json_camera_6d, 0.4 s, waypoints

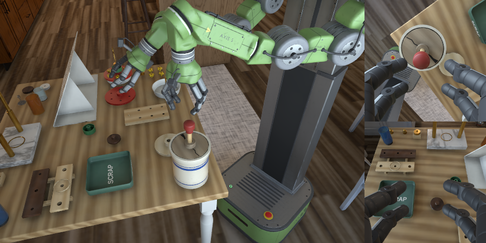R -226 -137 964, -68 66 32, -26 -63 74, 47, tips 18 -31 146, 18 31 147, -18 31 146, -18 -31 147. L 9 -49 814, 4 75 65, -92 -22 31, 47, tips 18 32 147, 18 -31 147, -18 -31 147, -18 31 147. Base. Camera 831, -4 -75 -66
{"right": {"position": [-0.226, -0.137, 0.964], "rotation": [-0.685, -0.420, -0.595, -0.256, -0.626, 0.737], "gripper": 0.047, "thumb": [0.018, -0.031, 0.146], "index": [0.018, 0.031, 0.147], "middle": [-0.018, 0.031, 0.146], "ring": [-0.018, -0.031, 0.147]}, "left": {"position": [0.009, -0.049, 0.814], "rotation": [-0.382, 0.618, -0.687, -0.923, -0.220, 0.315], "gripper": 0.047, "thumb": [0.018, 0.032, 0.147], "index": [0.018, -0.031, 0.147], "middle": [-0.018, -0.031, 0.147], "ring": [-0.018, 0.031, 0.147]}, "base": [0.000, 0.000, 0.000]}

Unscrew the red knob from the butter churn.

{"right": {"position": [-0.226, -0.137, 0.964], "rotation": [-0.685, -0.420, -0.595, -0.256, -0.626, 0.737], "gripper": 0.047, "thumb": [0.018, -0.032, 0.146], "index": [0.018, 0.032, 0.147], "middle": [-0.018, 0.031, 0.147], "ring": [-0.018, -0.032, 0.147]}, "left": {"position": [0.016, -0.028, 0.834], "rotation": [-0.660, 0.512, -0.550, -0.750, -0.410, 0.519], "gripper": 0.037, "thumb": [0.018, 0.026, 0.146], "index": [0.018, -0.024, 0.146], "middle": [-0.018, -0.024, 0.146], "ring": [-0.018, 0.024, 0.146]}, "base": [0.000, 0.000, 0.000]}
